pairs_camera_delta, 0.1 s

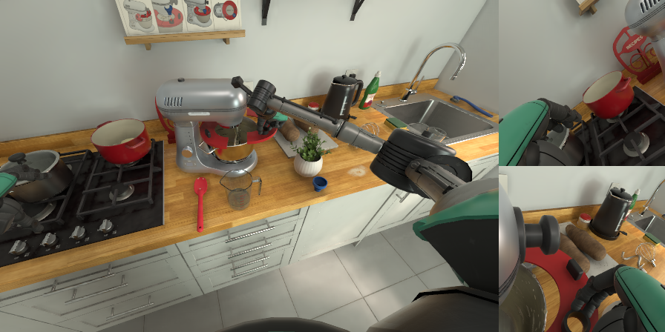R 54 -133 704, -18 53 83, 68 -54 49, 25, tips 15 26 124, 24 66 125, 6 66 125, -10 43 56, -22 42 51. L -454 75 428, -11 37 92, 24 91 -34, 96, tips 15 12 123, 21 -106 124, 4 -106 125, -13 -107 122, -28 -104 102. Base. Head -21 43. Camera 1514, 0 -73 -69

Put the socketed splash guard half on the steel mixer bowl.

R: position x=-19 y=+0 z=+3 rotation rx=+0.5 ry=+1.4 rz=+0.0 grip=-15 thumb thumb_x=+3 thumb_y=+25 thumb_z=-8 index index_x=-2 index_y=-15 index_z=-5 middle middle_x=+0 middle_y=-11 middle_z=-4 ring ring_x=+0 ring_y=-1 ring_z=+0 little little_x=+0 little_y=+0 little_z=+0 | L: position x=+0 y=+0 z=+0 | base forward=+0 left=+0 turn_left=+0.0
